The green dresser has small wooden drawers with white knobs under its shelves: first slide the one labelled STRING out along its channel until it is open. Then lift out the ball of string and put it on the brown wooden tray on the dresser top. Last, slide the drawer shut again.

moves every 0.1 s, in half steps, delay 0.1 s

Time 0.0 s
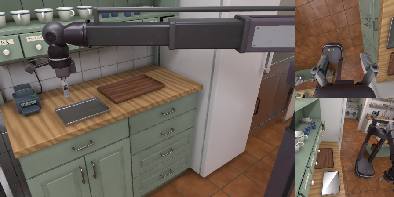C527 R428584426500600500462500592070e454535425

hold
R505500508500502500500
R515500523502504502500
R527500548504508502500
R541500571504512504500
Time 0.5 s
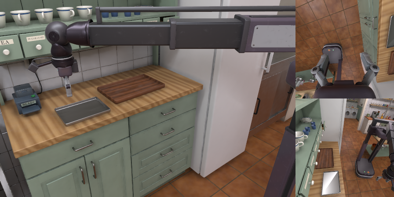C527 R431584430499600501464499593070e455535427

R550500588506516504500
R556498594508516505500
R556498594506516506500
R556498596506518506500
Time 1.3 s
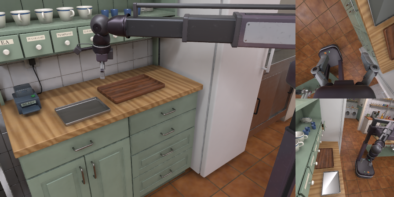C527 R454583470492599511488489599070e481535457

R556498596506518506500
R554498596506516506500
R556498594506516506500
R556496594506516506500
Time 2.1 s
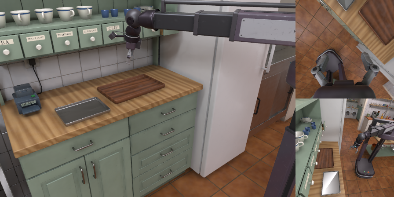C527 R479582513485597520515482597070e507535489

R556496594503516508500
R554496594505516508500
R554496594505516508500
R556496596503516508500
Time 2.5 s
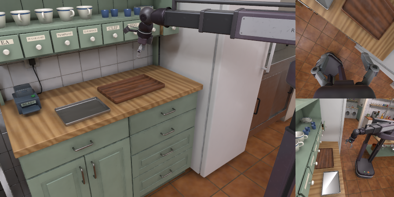C527 R493581536481595525530481594070e522535509

R556496596503516508500
R556494596503516510500
R554494596503516510500
R554494594503516508500
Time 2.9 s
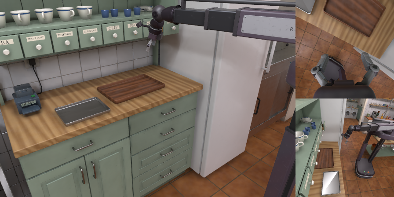C527 R505580557478593530542482589070e534535525

R556494596503516508500
R556494594503516510500
R554494596503516510500
R556494596503516510500
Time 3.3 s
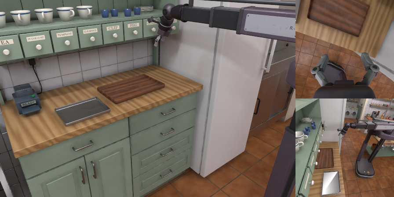C527 R516579576475591534552483584070e543535538

R556494596503516510500
R556494594503516510500
R554492594503516510500
R554492594501514512500
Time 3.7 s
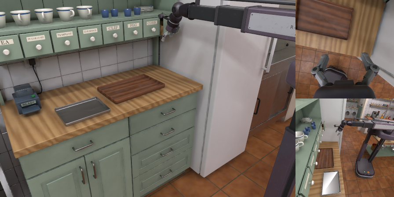C527 R528578597472588538563487576070e554535555

R556494596501514512500
R556494596501516510500
R554492596501516510500
R554492594501514512500
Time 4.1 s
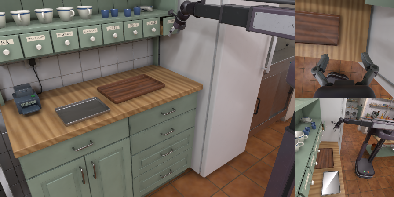C527 R541577618469585542572492568070e565535572

R554492592501514512500
R552492588501514510500
R541494571501510508500
R527494550502508506500
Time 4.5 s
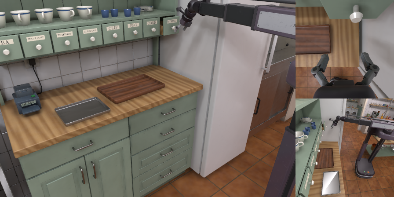C527 R552575638466582546579498561070e576535590

R516496527502504504500
R505498508
hold
hold
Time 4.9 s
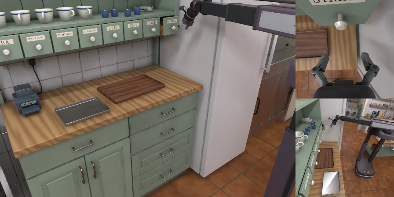C527 R555574643465581547581500559070e580535596

R500500500
hold
R498500502500500500479
R489500511
R478500525
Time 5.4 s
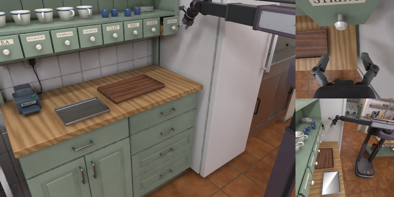C527 R555574644465581547581500559068e580535596

R465500540
R457498547
R461498544502502500500
R472500532
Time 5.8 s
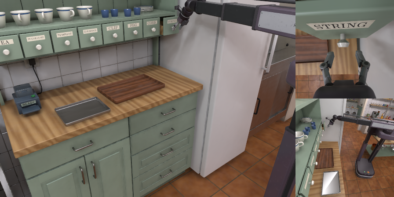C527 R547574652465581548581500559049e574535604

R483500521
R491498513500500502460
R496500506500500502460
R498500502500500500460
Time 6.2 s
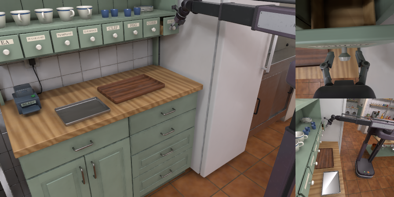C527 R544574657465581548581500558045e570535609

R498500500500500500460
hold
hold
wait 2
R507500490
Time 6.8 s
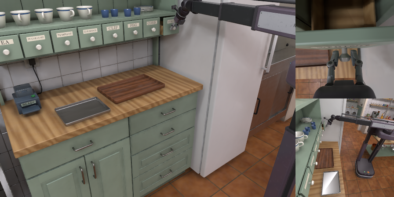C527 R544574657465581548581500558027e569535610

R515500479
R527500462
R537500450
R546500439
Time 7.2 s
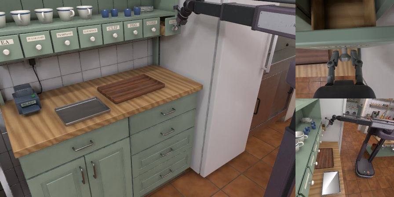C527 R548574651465581548581500558027e572535605

R551500431
R553500429
R553500429
R548500435
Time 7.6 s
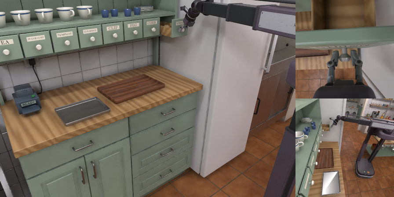C527 R559574636465580548581500558027e584535588

R544500443
R533500456
R524500470
R513500485
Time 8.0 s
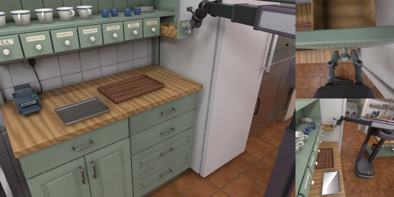C527 R565574627465580548581500558027e590535580

R506500494
hold
hold
R504500498500500500522
hold
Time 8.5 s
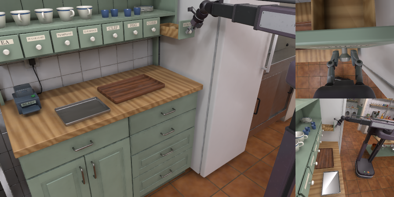C527 R566574626465581548581500558027e591535578

hold
hold
hold
hold
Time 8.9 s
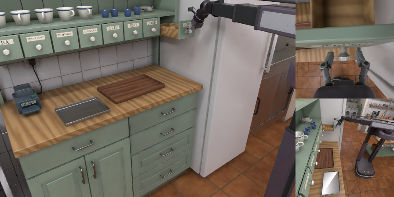C527 R566574626465581548581500558049e591535578

R502500494500504498521
R507500484500512498500
R508498470502522498500
R505498456504534498500
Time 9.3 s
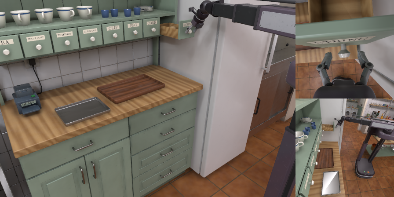C527 R567574623469581550585499553062e591535576

R481494451506542498500
R445490452510546499500
R416488462512546501500
R399486475514544503500
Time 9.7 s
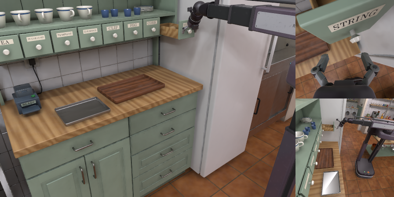C527 R560573613488578562597496524070e580535562

R396482495516540503500
R397478513518538503500
R407476538522536505500
R425474565522536507500
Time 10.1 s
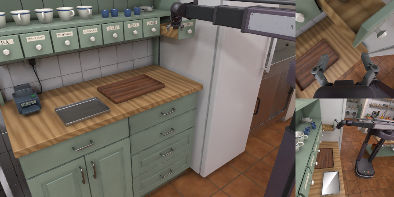C527 R538569613506569572600498493070e552535557

R458474587519532509500
R491478604517528511500
R517488603513524513500
R530498598505522516500
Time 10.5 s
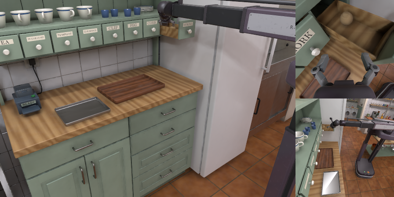C527 R532564636521559578594509468070e536535577

R527506580499516516500
R520508555497512512500
R512506531497506508500
R505502510498502502500
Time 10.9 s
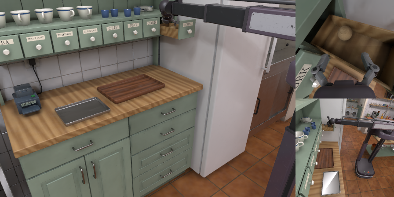C527 R536565649523562575590517460070e538535589

hold
R498500498500500500500
hold
R504502506498502502500
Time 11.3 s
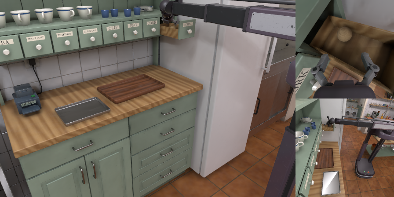C527 R536565649522562575590517459070e538535591

R509506519496504506500
R514516535491508511500
R517526547483512515500
R517534551477516516500
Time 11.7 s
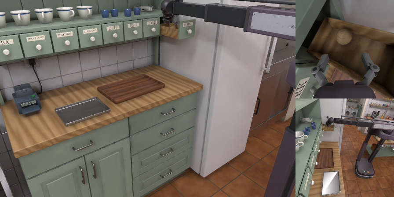C527 R539568655522567571587520454070e540535596

R511536549473516516500
R507534543471516514500
R507532539471516514500
R508526533473514510500
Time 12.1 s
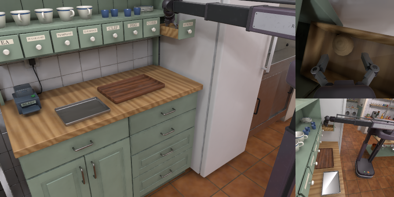C527 R541575665521583552578518440070e542535614

R510518525480510507500
R507510515488506505500
R504506506494504504500
R502502502496502502460
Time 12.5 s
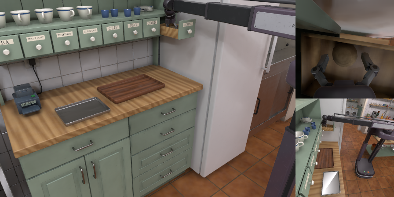C527 R543579670519590539572514433070e544535627

R502502502498502500460
R502500502498500500460
R500500500500500500460
R500498500500500500460
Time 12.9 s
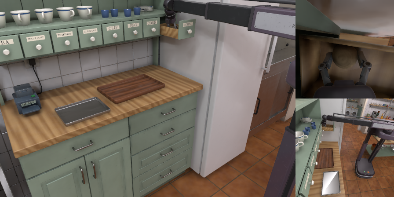C527 R543579670519591538572513432051e544535628

R498500500500500500490
R500500502500500500490
R500502500500500500490
R500502502500500500490
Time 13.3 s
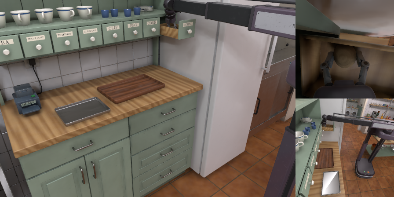C527 R543579670519591538572514432046e544535628

R500502502500500500490
hold
hold
R498498498504496498500
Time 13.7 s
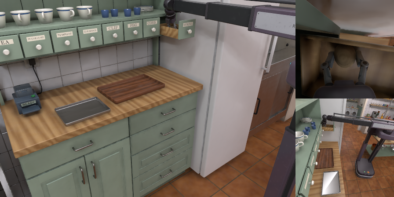C527 R543579670519590539572514432045e544535628

R497492492512492499500
R493480482524486498500
R492468471532482496500
R488460465538478497500
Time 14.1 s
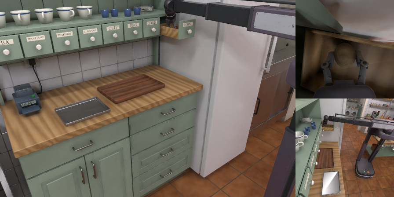C527 R543576668517584551577521440045e545535622

R484454465540476495500
R481450459541476491500
R473446450541478489500
R456452437535476488500
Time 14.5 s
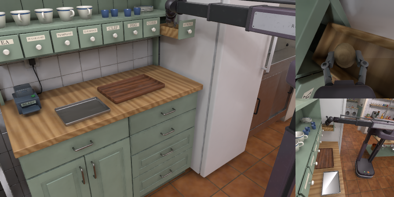C527 R539566659510565576587531462045e546535602

R443466428525476488500
R433486423511476489500
R429504423497478490500
R425518425489480491500
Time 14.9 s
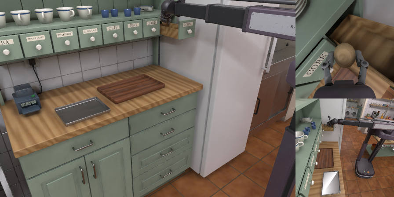C527 R526561643500553585595527483045e541535582

R425524427484482493500
R425528427482480493500
R425528429480480495500
R422526431480478495500
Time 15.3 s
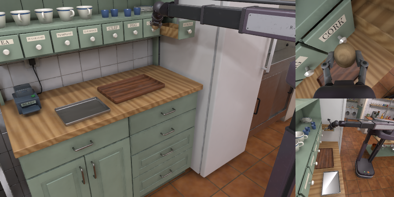C527 R509566627491563577598520495045e530535570

R420524433480478495500
R414524438478478497500
R412522444480476497500
R411520456482476499500
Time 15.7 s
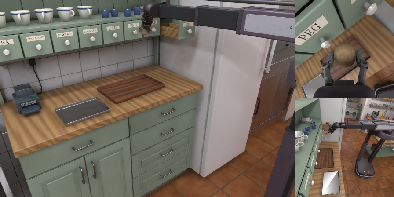C527 R491571613482574565598517508045e518535562

R416518466484478499500
R433512480488482501500
R456508491492488501500
R480504497
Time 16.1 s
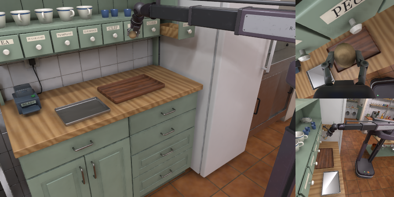C527 R474574606473581553596518522045e505535562

R494500498
hold
hold
hold
R500504500
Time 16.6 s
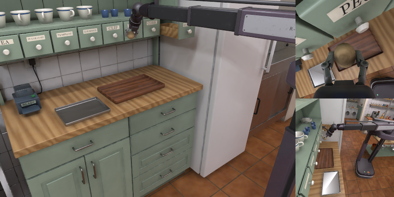C527 R473574606472581552596518522045e504535562

R500510500
R500518500e500518502
R500526500e502526502
R500534500e500534502
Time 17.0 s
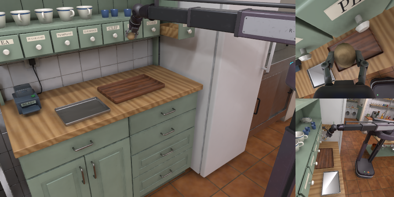C527 R473577606473581552596518522045e504537562

R500542500e500540502
R500548500e500544504
R500554500e498544506
R500556500e498544506
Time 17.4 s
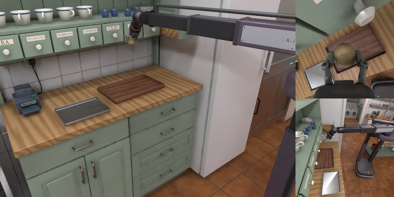C527 R473587606473581552596518522045e504548562

R500556500e498544504
R500552500e500544502
R500552500e500544502
R500552500e500544502
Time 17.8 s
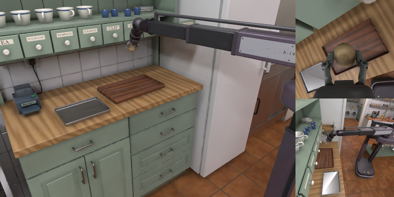C527 R473596606473582551596518522045e504556563

R500552498e500544502
R500552498e500544500
R498552500e500544502
R498552500e498544502
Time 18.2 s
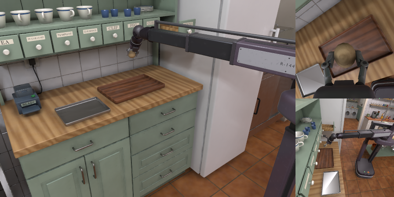C527 R474606606473582551596518522045e504566562

R500552500e500544502
R500552500e500544502
R500554500e500544502
R500554500e500544502
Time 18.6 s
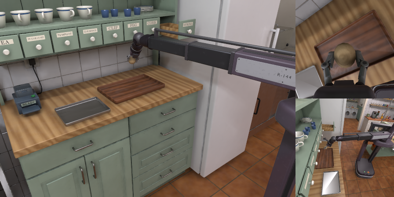C527 R473617606473582551596518522045e504578563

R500552500e500544502
R500552498e500544500
R500552498e500544500
R500554500e500544502
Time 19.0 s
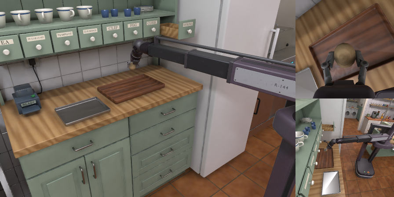C527 R473626606473582551596518522045e504586563

R500554500e500544504
R500554500e500544502
R500552500e500544502
R500554500e500544502
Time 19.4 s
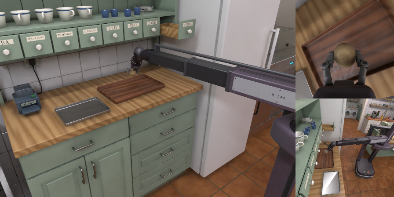C527 R473636606473582551596518522045e504596563

R500552500e500544502
R500552500e500544500
R500550498e500544500
R498546498e500544498
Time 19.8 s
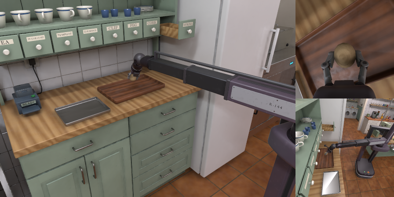C527 R474647606473582551596518522045e504608562

R498540500e502542496
R500530500e502532498
R500518500e502518500
R500508500e500508502
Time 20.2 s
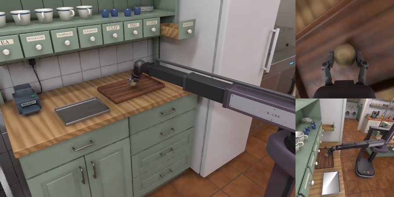C527 R473655606473581552596518522045e504616562

hold
hold
hold
R500504498496498498500
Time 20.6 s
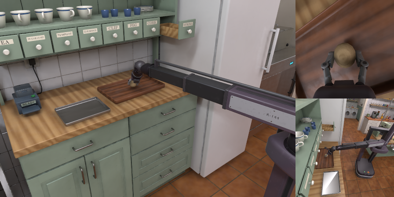C527 R473655606473581552596518522045e504616562

R500508498492498495500
R500512500486500493500
R500516500483500491500
R500514500484500493500
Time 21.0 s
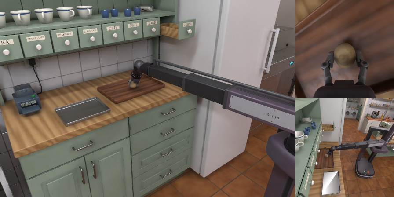C527 R473657606475585546596516521045e503616564

R500510498490500493500
R500506498492500495500
R500506500494500498525
hold
